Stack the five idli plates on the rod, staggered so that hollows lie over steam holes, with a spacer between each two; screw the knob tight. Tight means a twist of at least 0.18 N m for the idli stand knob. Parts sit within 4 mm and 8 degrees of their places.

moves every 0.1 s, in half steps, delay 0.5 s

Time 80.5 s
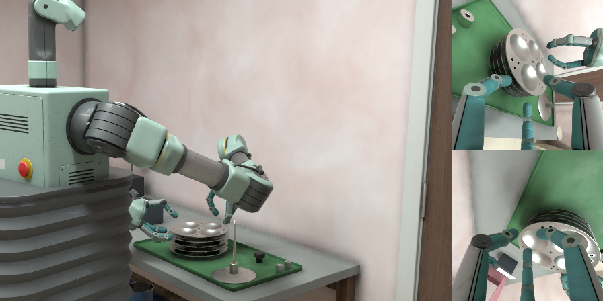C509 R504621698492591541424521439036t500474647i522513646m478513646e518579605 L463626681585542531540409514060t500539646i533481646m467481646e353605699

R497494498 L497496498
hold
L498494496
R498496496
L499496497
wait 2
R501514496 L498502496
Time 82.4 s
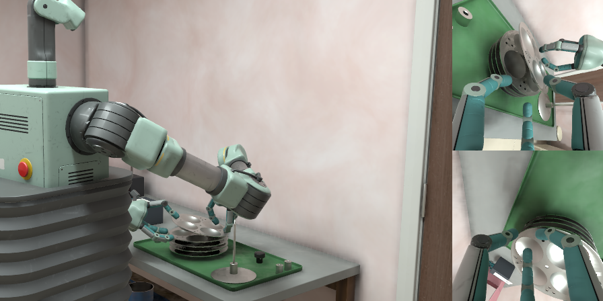C509 R505627697492591541424521439035t500474647i522511646m478513646e517583603 L465626681585542531540409514060t500539646i533481646m467481646e354605698

R498468499 L509498504
R497460498
R497468498i504502501
R498478499i501499500
Ri499498499
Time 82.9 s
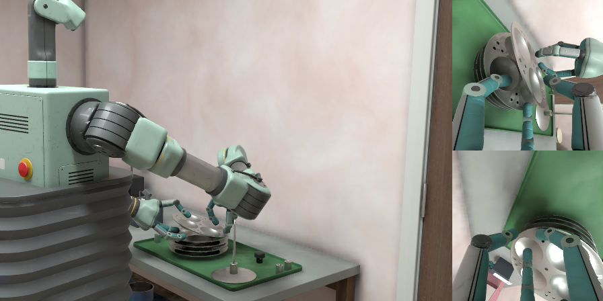C509 R505627697492591541424521439035t500474647i521512646m478513646e517583603 L473626684585542531540409514060t500539646i533481646m467481646e361604699

hold
hold
hold
Lt500490502
Lt500489501
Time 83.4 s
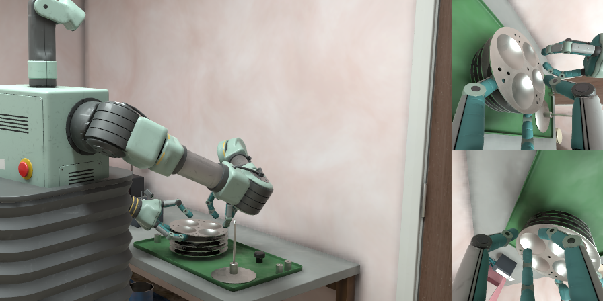C509 R504622697492591541424521439038t500474647i524514647m478513646e518580604 L474627685585542531539409514061t500539646i533481646m467481646e362604699

Lt500480495
Lt500475489
Lt500476488
Lt500481490
Lt500485491
Lt500486492
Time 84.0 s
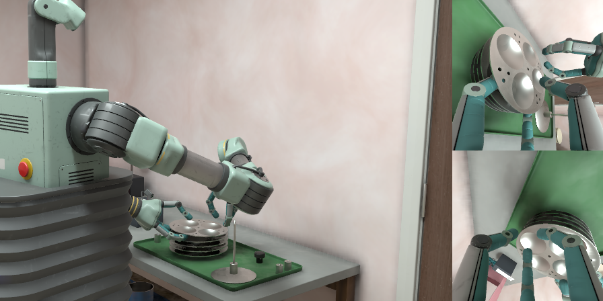C509 R504622697492591541424521439036t500474647i523513646m478513646e518580604 L474627685585542531539409514055t500530648i533481646m467481646e362604699

Lt500487492
Lt500488492
Lt500487487
Lt500486485
Lt500489488i499502500m500502500
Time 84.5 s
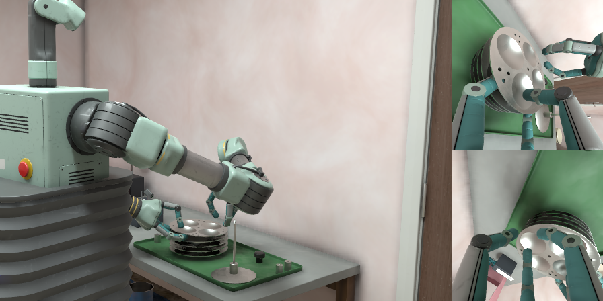C509 R505622697492591541424521439036t500474647i523513646m478513646e518580604 L474627685585542531540409514036t500498632i533481646m467481646e362604699

Lt500492492i498505500m502505500
R501486496 L499492497501500498500t500494493
R504464493498502499500 L497482498501500491500i497507499m503506499
R523454479491508496500 L499466490504498483500t500494493
R547464461481516492500 L506450476504494476500
